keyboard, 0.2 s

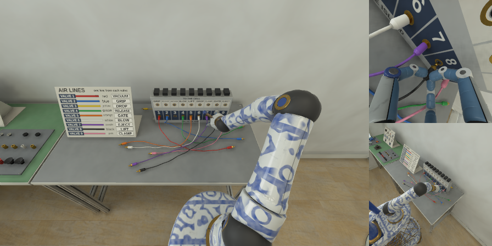R 191 681 639, 4 68 74, 89 -36 28, 7, tips 0 -15 133, 5 3 128, -11 7 134. Base. Head 0 48. Camera 1595, 0 74 67, 100 0 0

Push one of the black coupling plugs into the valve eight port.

> d1 r2 w6 i1 x7 index 1 0 1 middle -1 0 1
